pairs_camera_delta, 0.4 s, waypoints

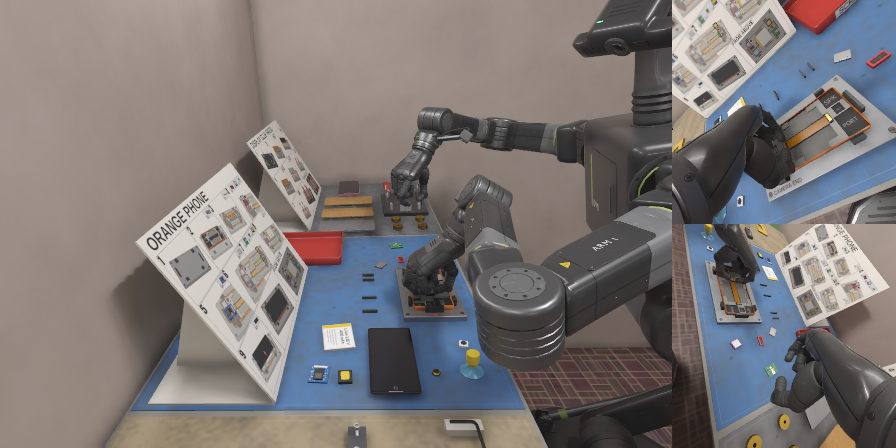R 194 -47 1078, 5 93 36, -74 28 -62, 14, tips 17 26 106, 17 67 108, 6 43 74, -10 40 66, -22 39 60. L 187 143 847, 14 93 35, 99 -11 -11, 5, tips 18 -33 106, 18 -60 108, 6 -45 62, -10 -42 56, -22 -42 51. Base. Camera 470, -5 -93 -37

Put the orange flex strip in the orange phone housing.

R: grip=+1 thumb thumb_x=+0 thumb_y=+0 thumb_z=+0 index index_x=+0 index_y=-1 index_z=+0 middle middle_x=+0 middle_y=+0 middle_z=+0 ring ring_x=+0 ring_y=+0 ring_z=+0 little little_x=+1 little_y=+0 little_z=+0 | L: position x=-1 y=+1 z=+1 rotation rx=+1.3 ry=-0.1 rz=-0.1 grip=-5 thumb thumb_x=+1 thumb_y=-5 thumb_z=-3 index index_x=+1 index_y=+6 index_z=-3 middle middle_x=+0 middle_y=+1 middle_z=+1 ring ring_x=+0 ring_y=+0 ring_z=+1 little little_x=+0 little_y=+0 little_z=+0 | base forward=+0 left=+0 turn_left=+0.0
